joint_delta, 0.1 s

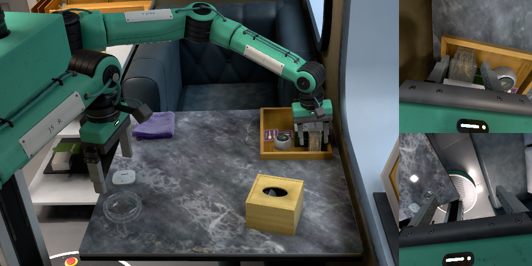R joints 104 54 -81 124 108 -102 72, 448 -223 1091, 0 0 -100, 0 -100 0, 110. L joints 85 38 -105 56 94 -68 -59, 759 397 801, 8 2 -100, -97 -21 -8, 60. Torso joints 598. Camera 908 -956 1683, -30 79 -53, 95 31 -8

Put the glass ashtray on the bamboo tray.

R500500500500500500500500 L523515507529495476513500
